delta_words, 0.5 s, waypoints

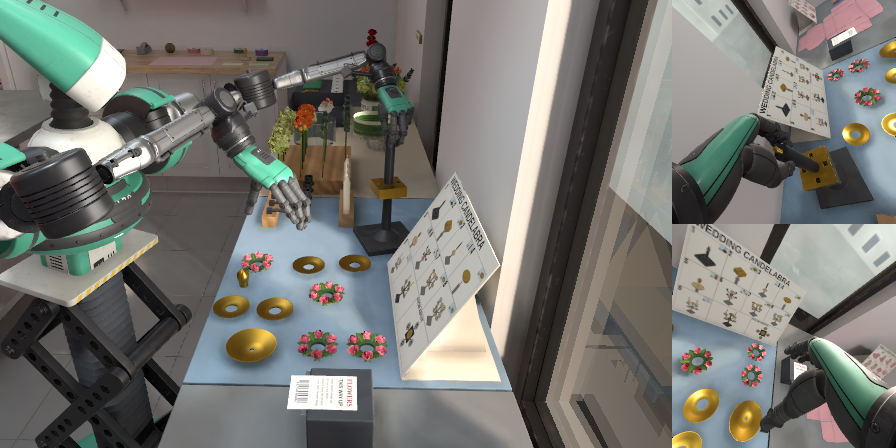R -110 450 900, 0 100 0, 94 0 -34, 96, tips 15 -12 123, 21 106 124, 4 106 125, -13 107 122, -28 104 102. L 144 446 1322, 2 100 -4, -43 4 90, 18, tips 14 -32 124, 25 -65 126, 6 -64 125, -10 -43 56, -22 -42 51. Base. Camera 743, 0 46 89, 100 -1 0

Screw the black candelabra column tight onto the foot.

R left 1 up 1 L left 1 up 2 cw 3 close 13t499497499i500502499m500501499r500500500l501500500 B500500500
